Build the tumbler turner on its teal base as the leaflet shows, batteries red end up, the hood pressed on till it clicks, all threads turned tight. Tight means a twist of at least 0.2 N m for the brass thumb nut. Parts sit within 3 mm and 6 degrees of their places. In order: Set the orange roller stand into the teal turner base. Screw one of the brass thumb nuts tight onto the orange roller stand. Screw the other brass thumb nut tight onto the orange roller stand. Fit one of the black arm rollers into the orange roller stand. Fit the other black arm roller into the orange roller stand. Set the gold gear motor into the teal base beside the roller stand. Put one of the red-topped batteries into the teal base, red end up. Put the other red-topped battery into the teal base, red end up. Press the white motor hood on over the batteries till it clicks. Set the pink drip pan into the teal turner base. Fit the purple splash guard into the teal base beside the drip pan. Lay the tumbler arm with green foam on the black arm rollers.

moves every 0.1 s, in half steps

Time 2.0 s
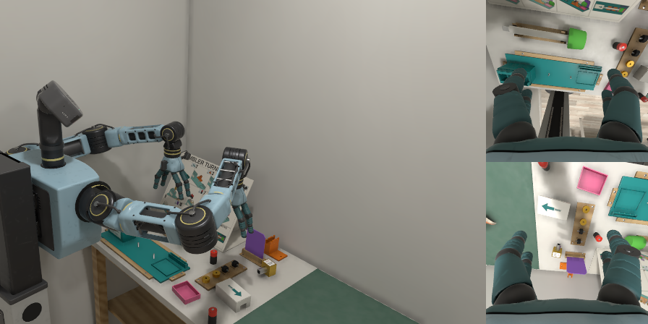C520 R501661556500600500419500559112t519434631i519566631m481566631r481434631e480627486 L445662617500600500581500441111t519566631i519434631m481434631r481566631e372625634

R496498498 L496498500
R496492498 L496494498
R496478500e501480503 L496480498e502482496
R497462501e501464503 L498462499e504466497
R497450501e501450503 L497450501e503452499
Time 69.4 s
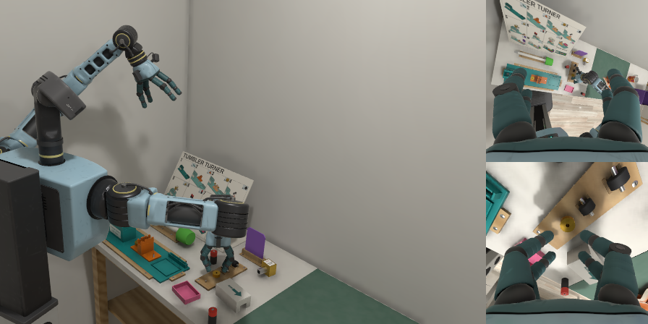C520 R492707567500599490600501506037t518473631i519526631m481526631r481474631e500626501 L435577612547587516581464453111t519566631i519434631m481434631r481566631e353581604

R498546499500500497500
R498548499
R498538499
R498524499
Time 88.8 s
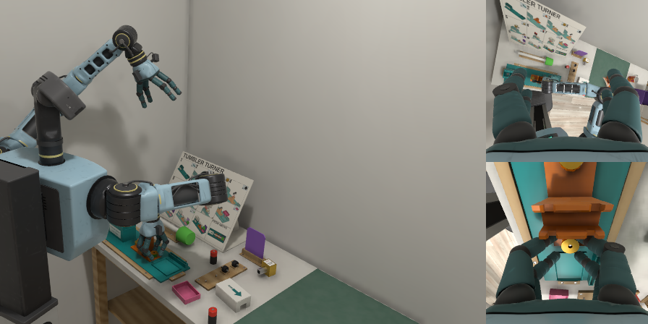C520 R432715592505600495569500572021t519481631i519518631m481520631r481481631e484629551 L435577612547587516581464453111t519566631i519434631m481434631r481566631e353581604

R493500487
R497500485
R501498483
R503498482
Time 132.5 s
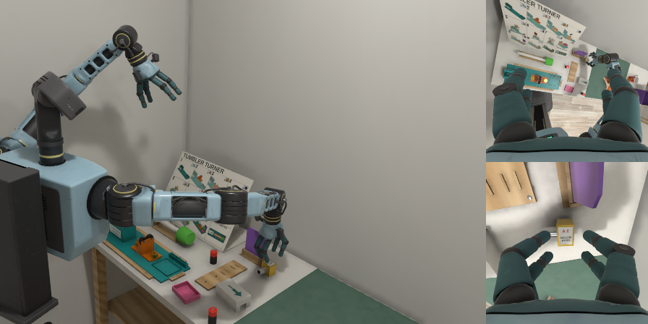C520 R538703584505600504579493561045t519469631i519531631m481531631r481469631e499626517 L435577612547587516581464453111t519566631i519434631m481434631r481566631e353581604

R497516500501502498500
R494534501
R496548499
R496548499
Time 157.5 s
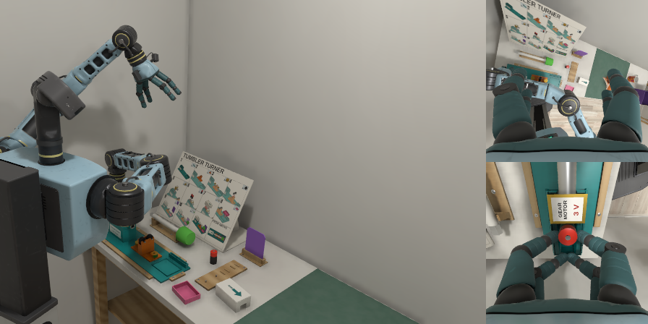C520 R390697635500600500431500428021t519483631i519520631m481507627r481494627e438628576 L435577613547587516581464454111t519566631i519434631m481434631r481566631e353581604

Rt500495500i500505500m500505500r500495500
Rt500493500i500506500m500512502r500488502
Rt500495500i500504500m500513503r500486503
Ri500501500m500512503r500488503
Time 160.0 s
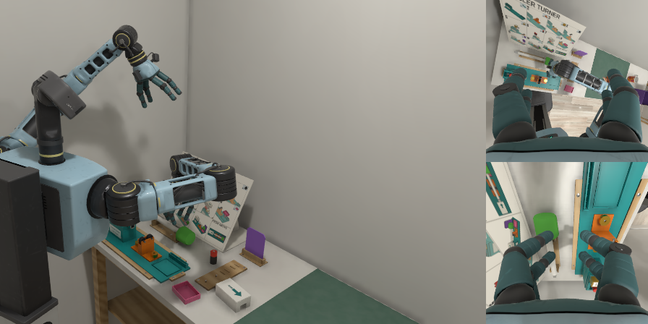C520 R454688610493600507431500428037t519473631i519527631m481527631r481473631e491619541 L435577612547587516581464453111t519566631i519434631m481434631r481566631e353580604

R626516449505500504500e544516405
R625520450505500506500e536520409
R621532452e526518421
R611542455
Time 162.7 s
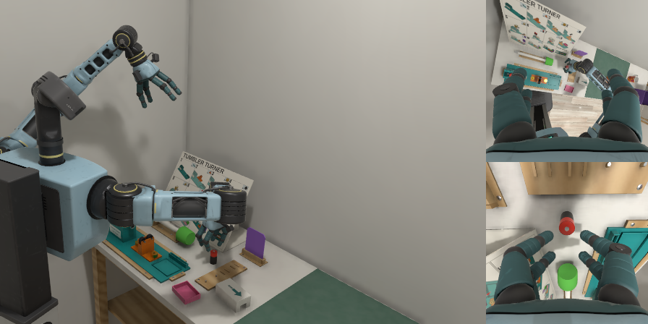C520 R484706598490599510431500428037t519473631i519527631m481527631r481473631e499627521 L435577612547587516581464453111t519566631i519434631m481434631r481566631e353581604

R497538498
R497524498
hold
hold
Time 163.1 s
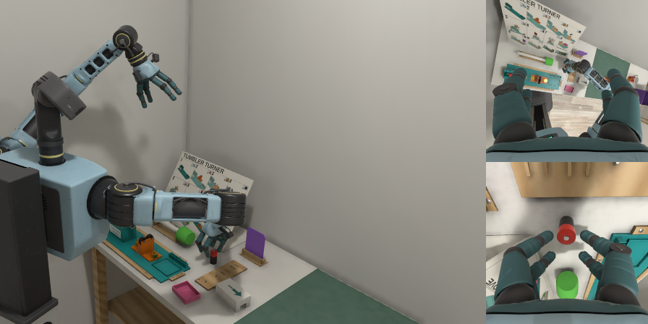C520 R484711598490599510431500428037t519473631i519527631m481527631r481473631e498629522 L435577612547587516581465453111t519566631i519434631m481434631r481566631e353581604

hold
Rt500505500i500494500m500495500r500506500
Rt500511500i500488500m500489500r500512500
Rt500511500
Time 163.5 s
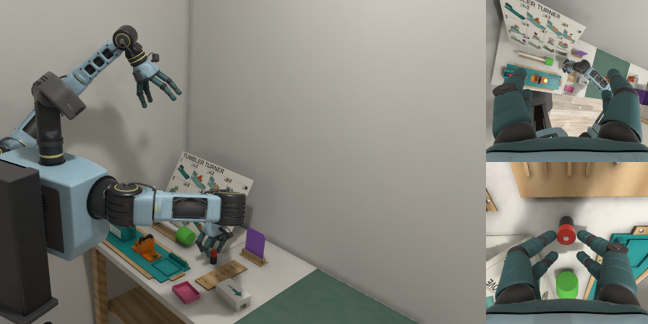C520 R484711598490599510431500428024t519480631i519520631m481521631r481480631e498629522 L435577612547587516581464453111t519566631i519434631m481434631r481566631e353581604

Rt500501500i500497499m500498500r500503499
Rt500504498i500491496m500493497r500508497
Rt500510496i500481492m500485494r500515493
Rt500515494i500477490m500480491r500520491
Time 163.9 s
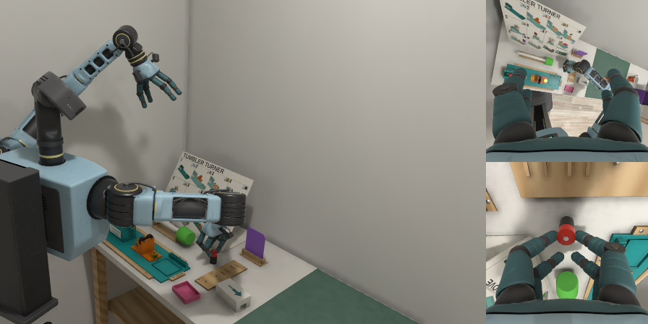C520 R484711598490599510431500428021t519481630i519518630m481514629r481488629e498629522 L435577612547587516581464453111t519566631i519434631m481434631r481566631e353581604

Ri500479491r500515493
Rt500517494i500477490m500489495r500510495
Rm500490496r500509496
hold
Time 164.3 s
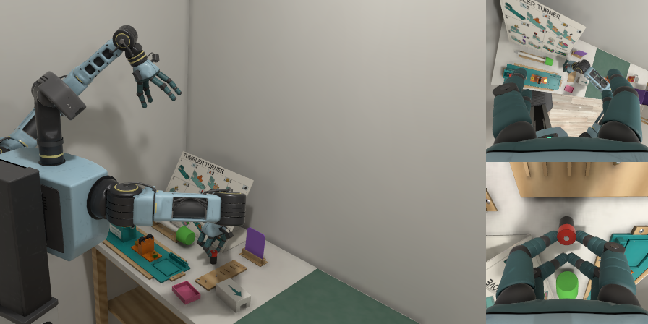C520 R484711598490599510431500428019t519482630i519518630m481506626r481495626e498629522 L435577612547587516581464453111t519566631i519434631m481434631r481566631e353581604

hold
hold
R494476501
R486452505
R462430513e500472510
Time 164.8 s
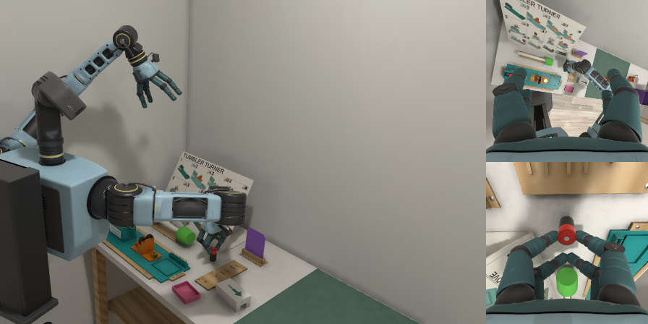C520 R483707599490599510431501428019t519482630i519518631m481506626r481495626e499629521 L436577612547587516581465453111t519566631i519434631m481434631r481566631e353581604

R435422525
R409428536
R393436543
R382446548
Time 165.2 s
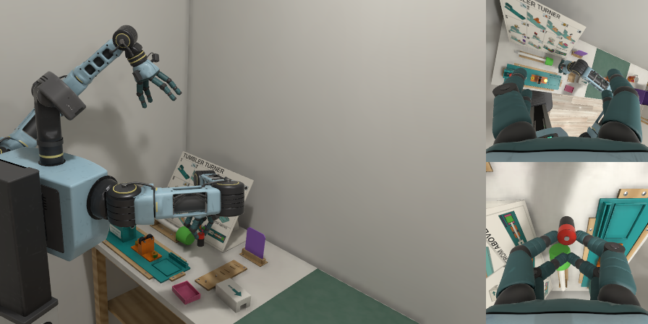C520 R469696605491599510431501428019t519482630i519518631m481506626r481495626e497624527 L435577612547587516581464454111t519566631i519434631m481434631r481566631e353581604

R378452550e470478578
R375458547
R375460547
R375460547
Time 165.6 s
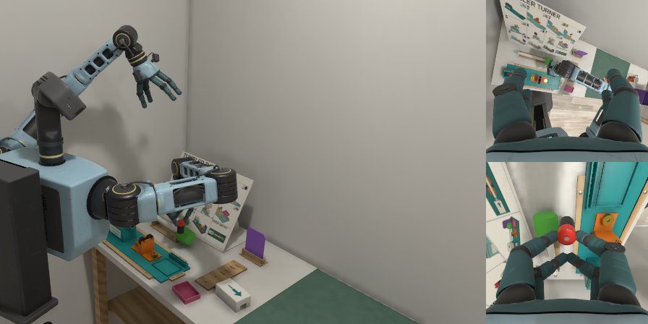C520 R449689613491599510431501428019t519482630i519518631m481506626r481495626e492621540 L435577612547587516581465454111t519566631i519434631m481434631r481566631e353581604

R375460550e442482584
R375460550e434484585
R375458550e426482582
R376460548e419484579
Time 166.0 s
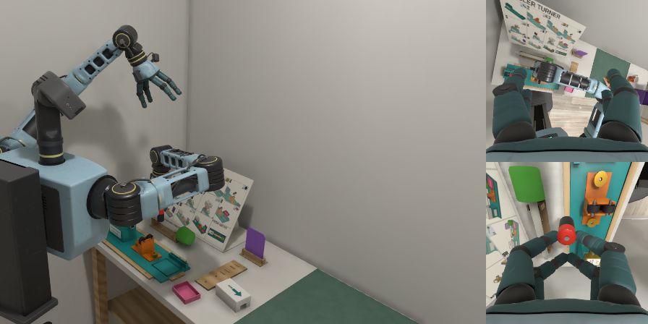C520 R431683620491599509431500428019t519482630i519518631m481506626r481495626e481618554 L435577612547587516581465453111t519566631i519434631m481434631r481566631e353581604

R376462548e412486574
R375466550e406492569
R374470549e394494567
R372478550e388500560
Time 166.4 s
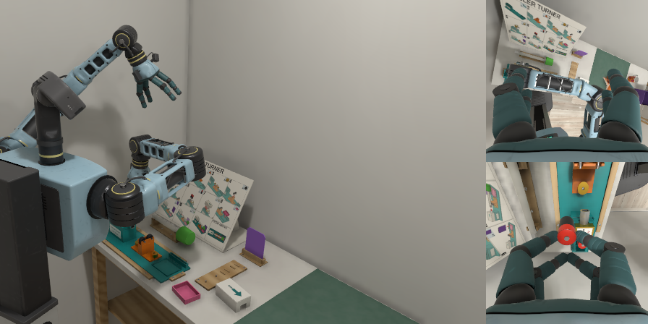C520 R411677629491599509431500428019t519482630i519518631m481506626r481495626e466616566 L435576612547587516581465453111t519566631i519434631m481434631r481566631e353581604

R374488549e380504554
R378510547
R390532541
R418550530
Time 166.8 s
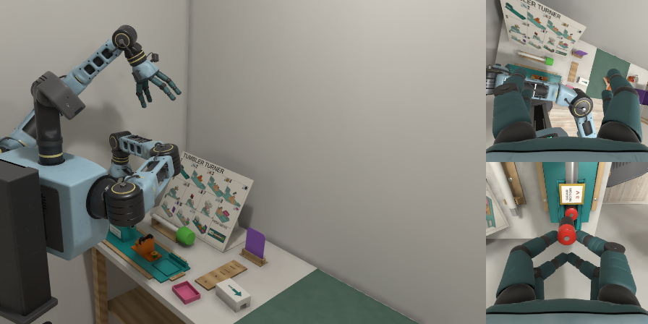C520 R391678637491599509431500428019t519482630i519518631m481506626r481495626e446618574 L435576613547587516581464454111t519566631i519434631m481434631r481566631e353581604

R450558519
R478548508
R495532504
R500514500
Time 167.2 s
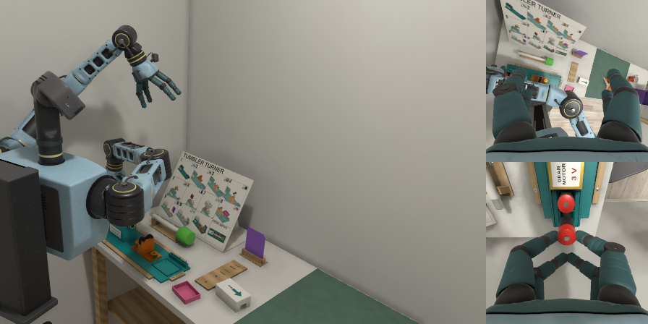C520 R384686640490599510431500428019t519482630i519518631m481506626r481495626e438623576 L435577613547587516581464453111t519566631i519434631m481434631r481566631e353581604

R501506498
hold
hold
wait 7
R504498495
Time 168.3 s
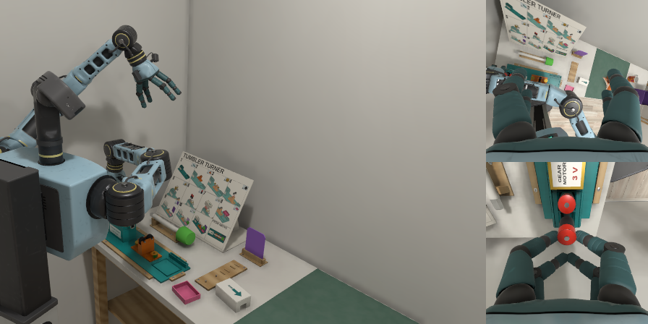C520 R384687640490599510431501428019t519482630i519518631m481506626r481495626e438624576 L435577613547587516581464454111t519566631i519434631m481434631r481566631e353581604

hold
hold
hold
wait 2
R500502497
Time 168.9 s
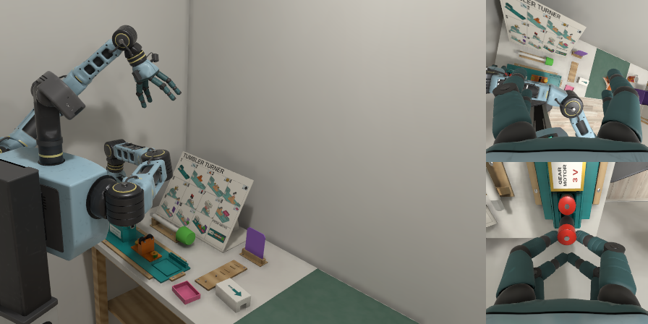C520 R385687640490599510431501428019t519482630i519518631m481506626r481495626e439624576 L435577613547587516581464454111t519566631i519434631m481434631r481566631e353581604

R501506496
R501510496
R501512496
R500512497
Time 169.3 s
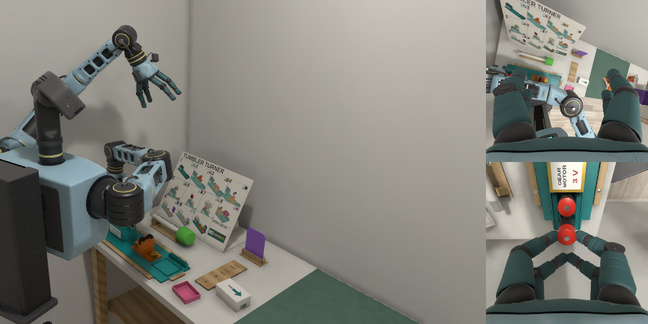C520 R385688640490599510431501428019t519482630i519518631m481506626r481495626e439624576 L435577613547587516581464453111t519566631i519434631m481434631r481566631e353581604

R500512497
R500512497
R500514497
R500514497
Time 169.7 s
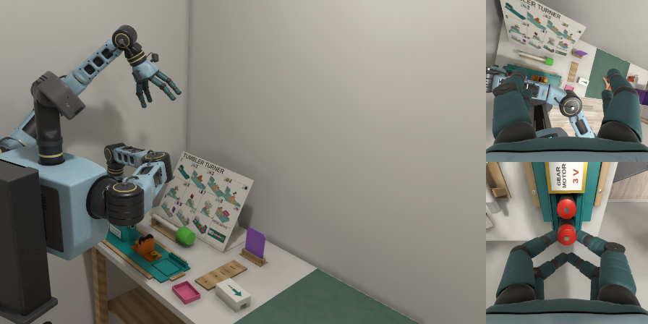C520 R385691640490599510431501428019t519482630i519518631m481506626r481495626e439626576 L435577613547587516581464453111t519566631i519434631m481434631r481566631e353581604

R501514498
R501512498
R501512498
R500512497
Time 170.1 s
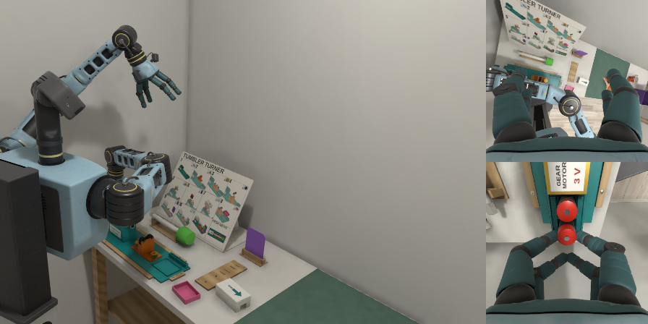C520 R385693640490599510431500428019t519482630i519518631m481506626r481495626e439627576 L435577613547587516581464454111t519566631i519434631m481434631r481566631e353581604

R500514497e494502501
R500514497
R500512497
hold
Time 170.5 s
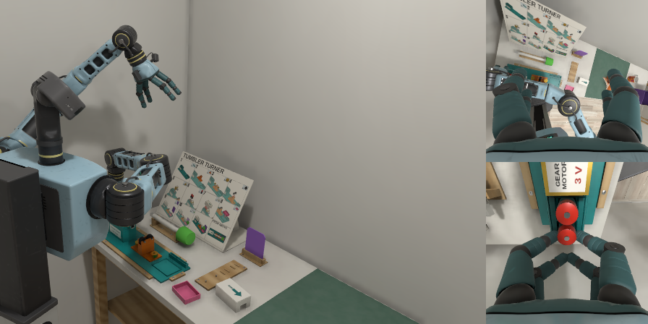C520 R385696640490599510431501428019t519482630i519518631m481506626r481495626e438627576 L435577613547587516581464454111t519566631i519434631m481434631r481566631e353581604

hold
hold
R500500497t500511496i500481492m500493496r500507496
Rt500504499i500493498m500498499r500503499
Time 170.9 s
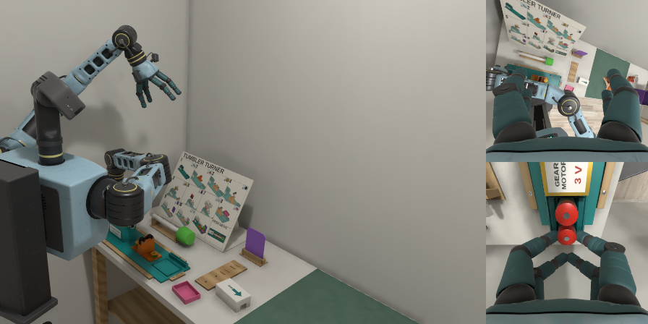C520 R385696640490599510431501428020t519482630i519518631m481506626r481495626e438628576 L435577613547587516581464453111t519566631i519434631m481434631r481566631e353581604

Rt500499500i500501500m500501500r500499500
Rt500497500i500503500m500503500r500497500
Rt500495500i500505500m500505500r500495500
Rt500494500i500506500m500511502r500488502
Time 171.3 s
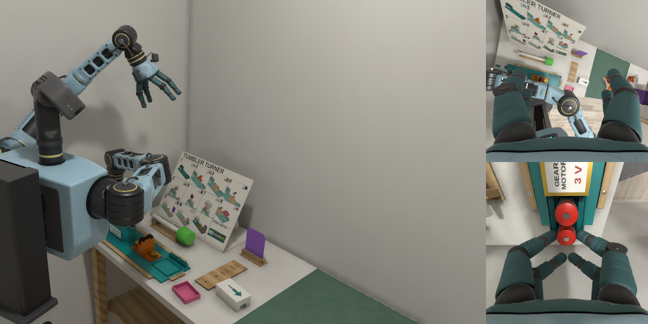C520 R385696640490599510431501428028t519478630i519522631m481510627r481491626e438628576 L435577613547587516581464454111t519566631i519434631m481434631r481566631e353581604

Ri500504500m500512503r500486503
Rt500499501m500511504r500488504
Rm500508503r500492503
Rr500495502
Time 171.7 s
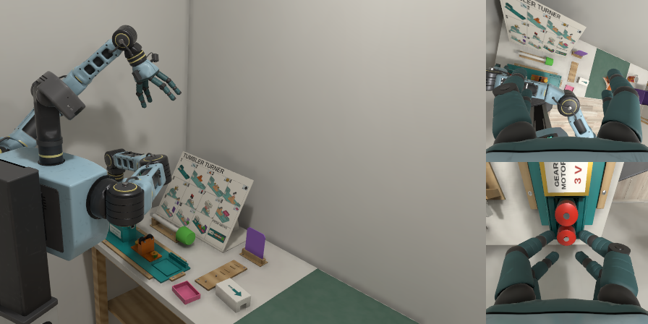C520 R385696640490599510431501428033t519475631i519525631m481521630r481479630e438628576 L435577613547587516581464453111t519566631i519434631m481434631r481566631e353581604

Rm500503501
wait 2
R502474497m500501500r500499500
R505448494
R523422480
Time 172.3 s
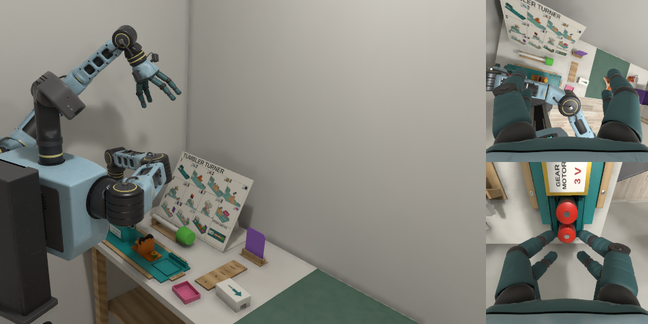C520 R385693640490599510431501428033t519476631i519525631m481524631r481476631e439626576 L435577613547587516581464454111t519566631i519434631m481434631r481566631e353581604

R545414462t500494500i500505500m500506500r500494500
R574430441t500482500i500517500m500518500r500482500e605450473
R595454424498502499500t500481500i500519500m500519500r500480500e619460461
R607482414494504498500e625472447
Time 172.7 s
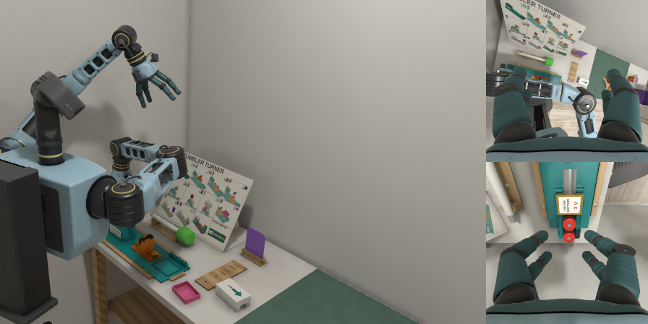C520 R395682632491599511431501428058t519462632i519536631m481536632r481464631e454618572 L435577613548586516581464453111t519566631i519434631m481434631r481566631e353581604

R614500409492506497500r500492500e617482441
R614512409
R612520407495504496500m500502500
R612524407495504496500
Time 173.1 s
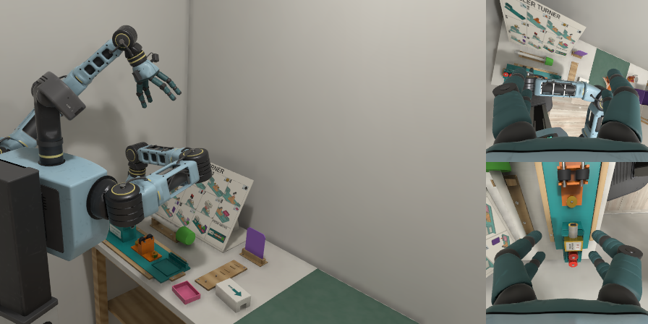C520 R413682618492599509429501430071t519456631i519544631m481544631r481456631e473616562 L435577613547587516581464454111t519566631i519434631m481434631r481566631e353581604

R612526407e593504410
R611526409494504498500e585506404
R611526409494502498500e577508398
R611528409494504495500e568508393
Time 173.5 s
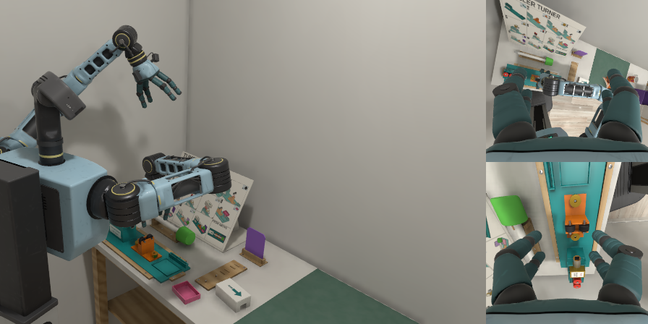C520 R432687603493599507427500431072t519456631i519544631m481544631r481456631e488617546 L435577612547587516581464453111t519566631i519434631m481434631r481566631e353581604

R611528409
R611528409495504496500
R611526409495504496500
R611526409
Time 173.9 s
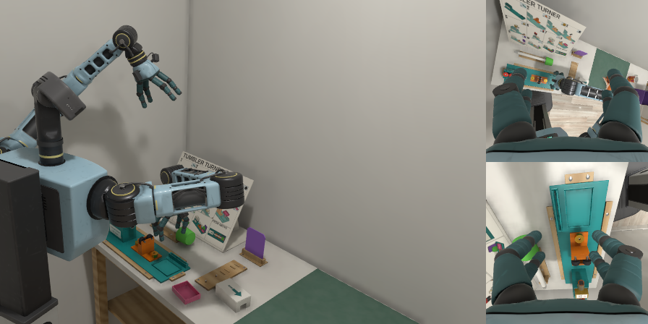C520 R450691589495600506426500433072t519456631i519544631m481544631r481456631e497619526 L435577612547587516581464453111t519566631i519434631m481434631r481566631e353581604

R611526409495502496500
R610526411495502496500
R608528409495504496500
R608528409495504496500
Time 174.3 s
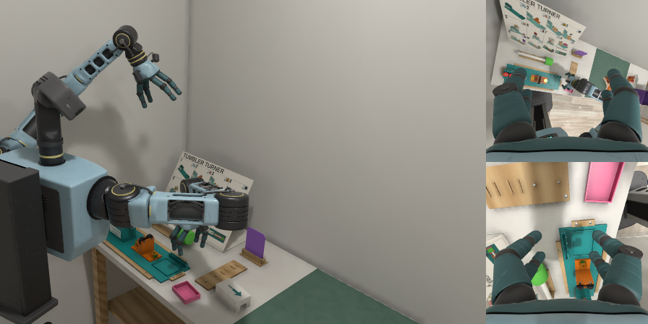C520 R469695574496600504425500434072t519456631i519544631m481544631r481456631e500623503 L435577612547587516581464453111t519566631i519434631m481434631r481566631e353581604

R610528408495504496500
R611526409494504495500
R611526409
R611526409
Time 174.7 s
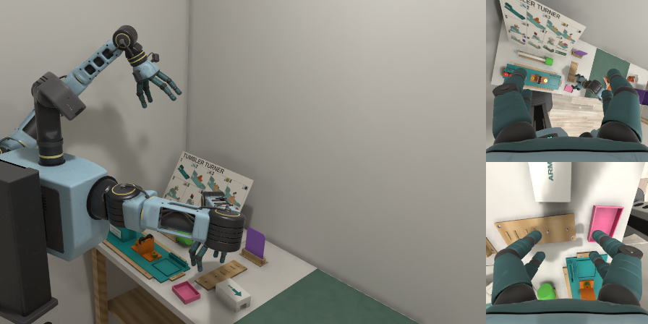C520 R487700560497600502423499436072t519456631i519544631m481544631r481456631e496627485 L435577612547587516581464453111t519566631i519434631m481434631r481566631e353581604

R606526413496502495500
R594522421496504495500e469512443
R576518435e476514459
R552512456e486510476
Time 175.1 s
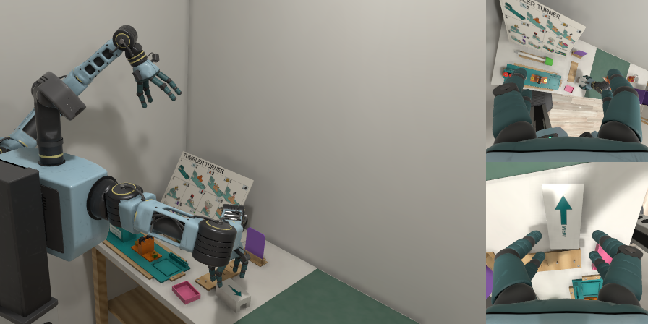C520 R503704547499600501422500437072t519456631i519544631m481544631r481456631e491629474 L435576612547587516581464453111t519566631i519434631m481434631r481566631e353581604

R530506475
R513502487
hold
R500500497498500499500
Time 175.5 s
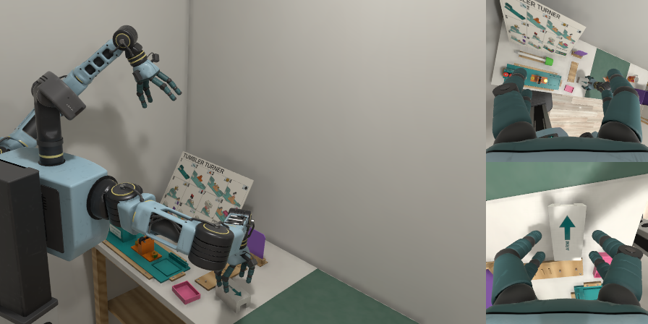C520 R507705544499600500422500437072t519456631i519544631m481544631r481456631e490629472 L435577612547587516581464453111t519566631i519434631m481434631r481566631e353581604

hold
hold
hold
hold
R496498499
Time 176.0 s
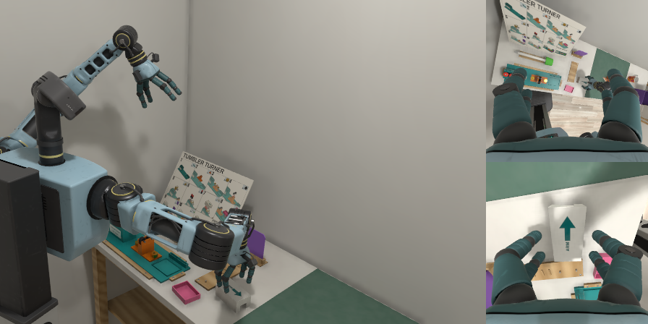C520 R507705544500600500422500437072t519456631i519544631m481544631r481456631e490629472 L435577612547587516581464453111t519566631i519434631m481434631r481566631e353581604

R494496501
hold
hold
R496498499
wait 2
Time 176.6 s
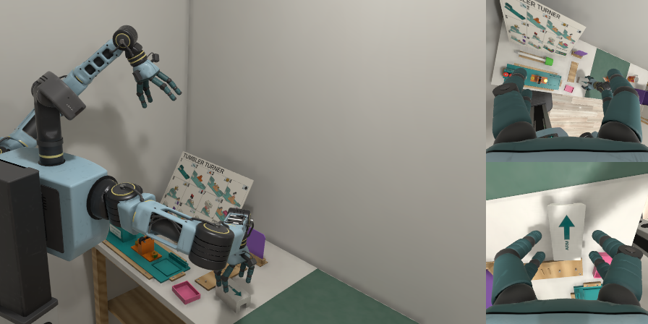C520 R507705544500600500422500437072t519456631i519544631m481544631r481456631e490629472 L435577612547587516581464453111t519566631i519434631m481434631r481566631e353581604

hold
R497516500
R497534500
R497548498
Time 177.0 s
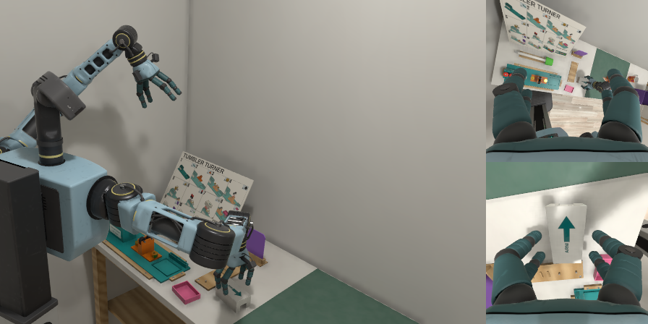C520 R506708544500600500422499437072t519456631i519544631m481544631r481456631e490629473 L435577612547587516581464453111t519566631i519434631m481434631r481566631e353581604

R497550498
R497538498
R497524500
R497510500
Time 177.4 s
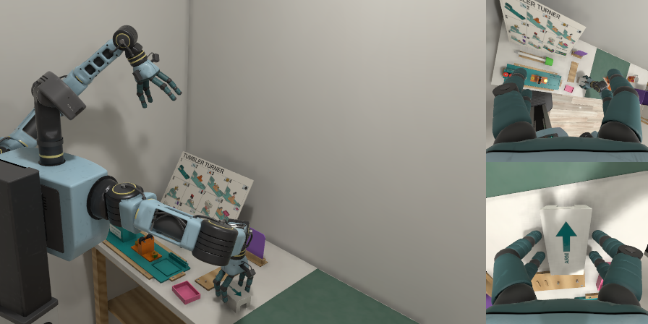C520 R506714544500600500422499437072t519456631i519544631m481544631r481456631e492629475 L436577612547587516581465453111t519566631i519434631m481434631r481566631e353581604

hold
hold
Rt500505500i500494500m500495500r500505500
Rt500511500i500488500m500489500r500511500
Rt500511500i500488500m500489500r500511500
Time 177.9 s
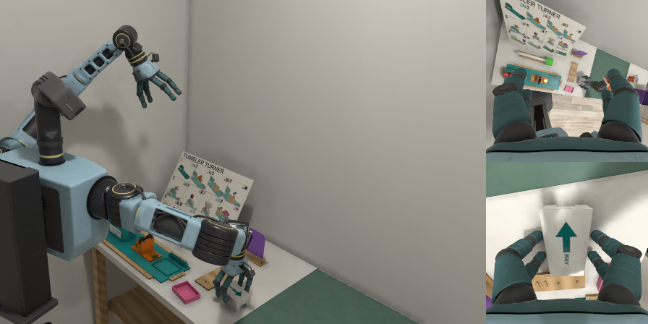C520 R506715544500600500422500437067t519458631i519542631m481543631r481457631e492629475 L435577612547587516581464453111t519566631i519434631m481434631r481566631e353581604

Rt500510500i500494500m500489500r500511500
Rt500505499i500491499m500492499r500508499
Rt500513497i500477496m500479496r500520496
Rt500521494i500465489m500467490r500532490
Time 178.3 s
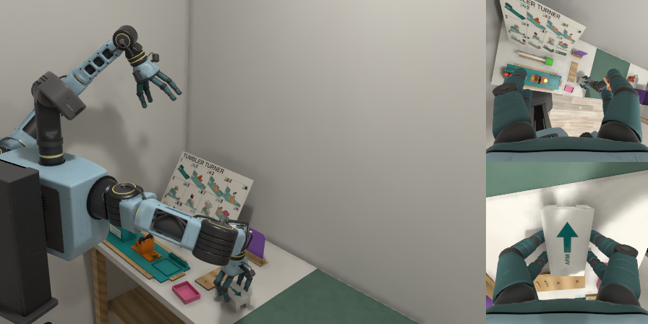C520 R506715544500600500422500437053t519466631i519535631m481535631r481465631e492629475 L435577612547587516581464453111t519566631i519434631m481434631r481566631e353581604

Ri500465489m500467490
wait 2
R496474499
R491448505
R471424521
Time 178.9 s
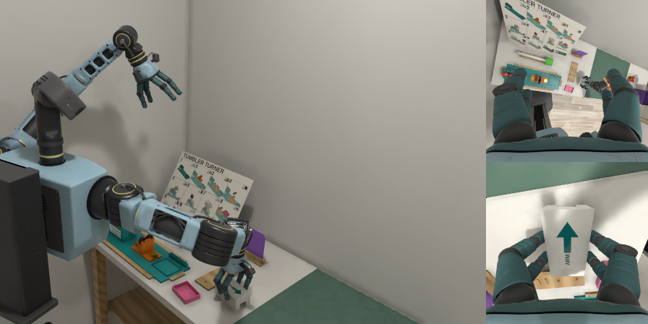C520 R506713544500600500422500437052t519466630i519535631m481535631r481466631e491629474 L436577612547587516581465453111t519566631i519434631m481434631r481566631e353581604

R448412538
R422418558500498500500
R405432570
R395448580500496500500
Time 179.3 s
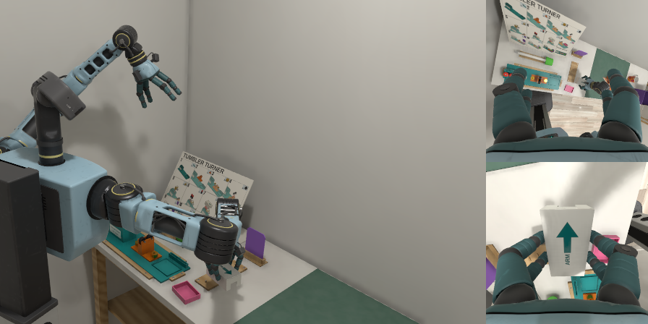C520 R496699552500600500423500437052t519466630i519535631m481535631r481466631e493627478 L435577612547587516581465453111t519566631i519434631m481434631r481566631e353581604

R388460583500494500500
R385470583
R384476584502494501500e528472620 Le501500498
R383480586e519468632
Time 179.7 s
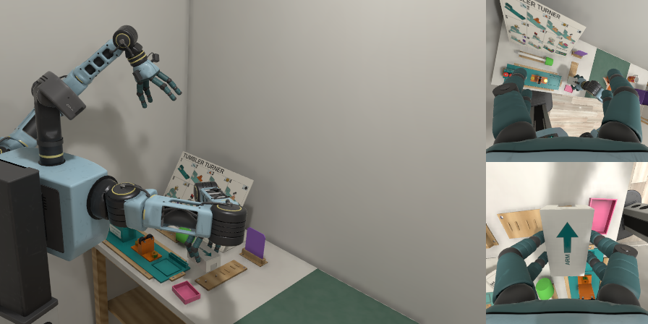C520 R480693564501600500424500435052t519466630i519535631m481535631r481466631e499624494 L435577612547587516581465453111t519566631i519434631m481434631r481566631e353581604

R384480587502496501500e508466643
R384482584e496470642
R383482586502496501500e482476648
R383482586e470478644
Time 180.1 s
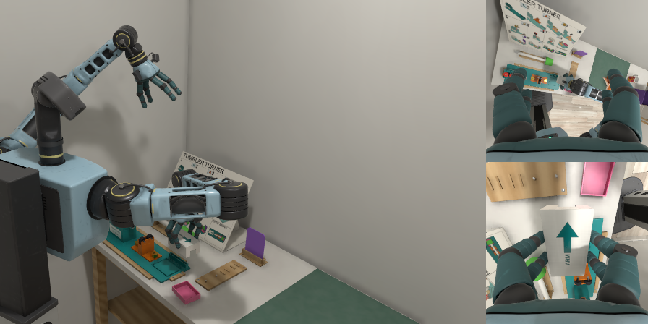C520 R462690579501600500426500433052t519466630i519535631m481535631r481466631e499619517 L435577612547587516581465454111t519566631i519434631m481434631r481566631e353581604

R383482586502496501500e458478639
R383482586
R381482588502496501500
R381482588
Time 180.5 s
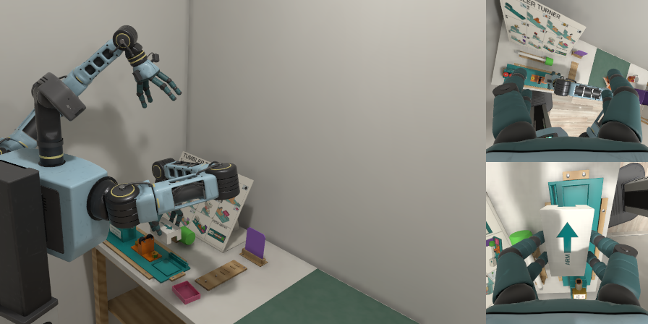C520 R441687595501600500427500432052t519466630i519535631m481535631r481466631e491616540 L435577612547587516581465453111t519566631i519434631m481434631r481566631e353581603

R381482588502496501500
R383482586502496501500e412500604
R383482586e402498596
R383482586503496502500e393498589
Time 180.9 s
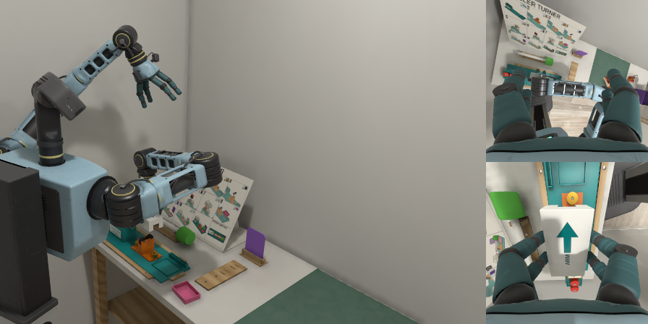C520 R422684609501600499429500430052t519466630i519535631m481535631r481466631e477616558 L435576612547587516581465454111t519566631i519434631m481434631r481566631e353581604

R384484587
R385486586502496501500
R389492584502496501500
R404504572
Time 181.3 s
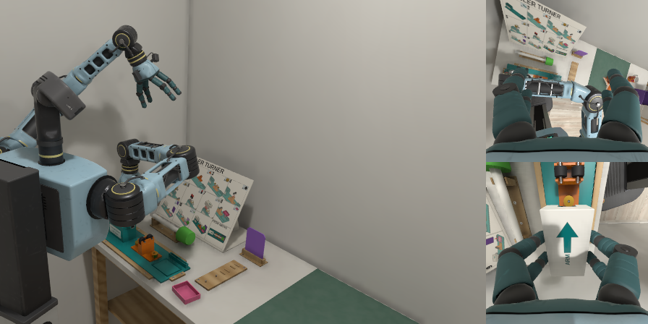C520 R404682623501600499430500428052t519466630i519535631m481535631r481466631e458617571 L435577613547587516581465454111t519566631i519434631m481434631r481566631e353581604

R424514555
R451518533
R477516517
hold
